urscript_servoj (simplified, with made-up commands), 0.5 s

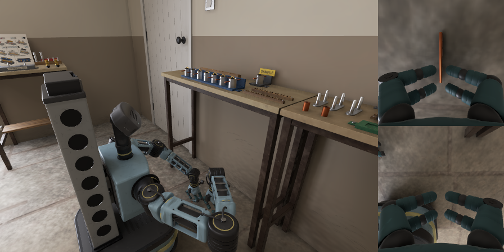R joints 104 73 -107 131 -89 84 -33, 364 -253 273, -1 1 -100, 0 -100 -1, 12, tips 19 -14 109, 19 14 109, -19 14 109, -19 -14 109. L joints 65 14 -106 65 -105 61 -26, 475 65 10, 0 0 -100, 9 -100 0, 14, tips 19 15 109, 19 -15 109, -19 -15 109, -19 16 109. Torso joints 19. Base. Camera -124 -756 1063, 51 75 -43, 82 -57 -1
right: servoj([1.8101, 1.2794, -1.8736, 2.2789, -1.5606, 1.4682, -0.5781])
right: rq_move(229)
right: set_thumb([0.019, -0.014, 0.109])
right: set_index([0.019, 0.014, 0.109])
right: set_middle([-0.019, 0.014, 0.109])
right: set_ring([-0.019, -0.014, 0.109])
left: servoj([1.1349, 0.2366, -1.8494, 1.1285, -1.8360, 1.0602, -0.4526])
left: rq_move(224)
left: set_thumb([0.019, 0.015, 0.109])
left: set_index([0.019, -0.015, 0.109])
left: set_middle([-0.019, -0.015, 0.109])
left: set_ring([-0.019, 0.016, 0.109])
set_torso([0.019])
set_base([0.000, 0.000, 0.0000])

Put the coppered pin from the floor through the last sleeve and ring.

right: set_index([0.019, 0.013, 0.109])
right: set_middle([-0.019, 0.013, 0.109])
right: set_ring([-0.019, -0.013, 0.108])
left: servoj([1.1047, 0.2115, -1.8537, 1.0678, -1.8383, 1.0336, -0.4775])
